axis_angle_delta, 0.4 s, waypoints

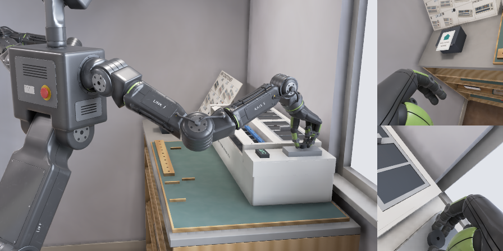R 416 -679 196, 0 0 -100, 91 -40 0, 20, tips 15 31 124, 24 66 125, 6 65 125, -10 40 63, -21 39 57. L 410 249 249, 1 1 -100, -100 1 -1, 47, tips 15 -16 125, 24 -78 126, 6 -78 126, -10 -40 66, -21 -39 59. Base. Camera -948 -1238 639, 78 57 -26, 59 -80 1

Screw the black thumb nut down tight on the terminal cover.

right position: 0.1 -0.1 0.2; rotation: -0.01 0.00 -1.00 51.4; gripper: 0.5; thumb: 0.2 1.9 -0.6; index: -0.1 -0.9 -0.2; middle: 0.0 -1.1 -0.4; ring: 0.0 0.0 -0.5; little: 0.0 0.0 -0.3
left position: 0.0 0.0 0.0; rotation: -0.97 -0.22 -0.09 0.1; gripper: 4.7; thumb: 0.0 0.0 0.0; index: 0.0 -0.1 0.0; middle: 0.0 -0.1 0.0; ring: 0.0 0.0 0.0; little: 0.0 0.0 0.0
base: 0.0 0.0 0.0
